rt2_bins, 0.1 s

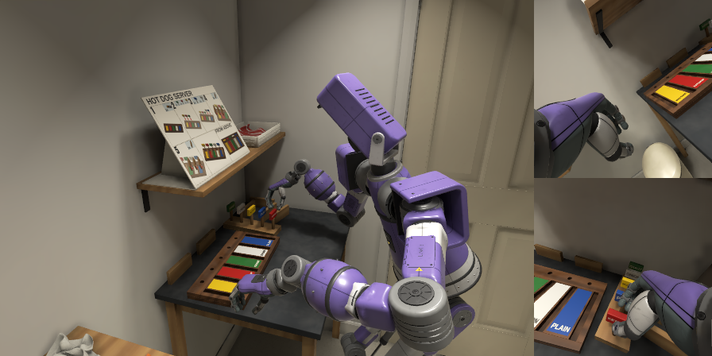R 351 -490 141, 17 29 -94, 86 -52 -1, 28, tips 15 25 124, 21 68 125, 4 68 125, -13 69 122. L 505 147 142, 22 -13 -97, -84 48 -26, 25, tips 15 -27 124, 21 -67 125, 4 -67 126, -13 -67 122. Base. Camera 523 907 792, -9 -94 -34, -99 11 -2

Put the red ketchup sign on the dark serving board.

0 129 128 124 127 127 128 180 128 128 128 128 128 128 128 128 128 128 128 128 128 128 128 128 128 128 188 128 128 128 128 128 128 128 128 128 128 128 128 128 128 128
